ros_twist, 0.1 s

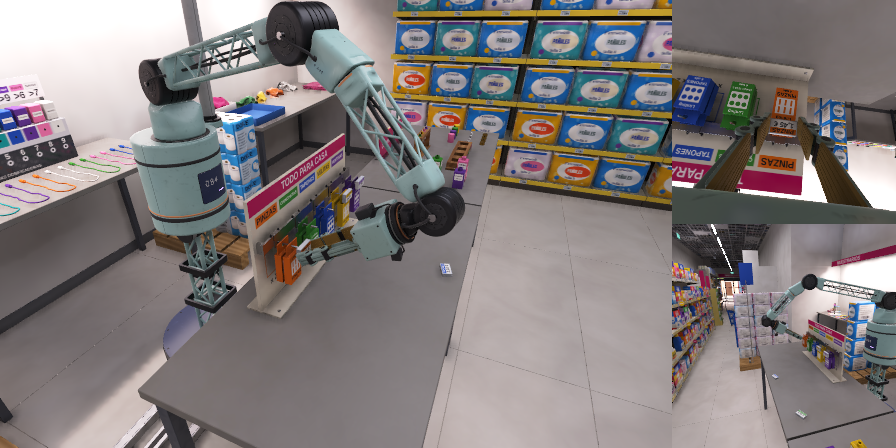R 689 -286 1046, -86 0 -51, 0 -100 0, 53. Base. Camera 1068 -979 1574, -36 79 -50, 91 41 -1

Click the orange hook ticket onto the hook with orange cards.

twist: {linear: {x: -0.037, y: 0.001, z: 0.003}, angular: {x: 0.00, y: 0.00, z: 0.00}}
gripper: {position: 0.043}
cmd_vel: {linear: {x: 0.000, y: 0.000}, angular: {z: 0.00}}
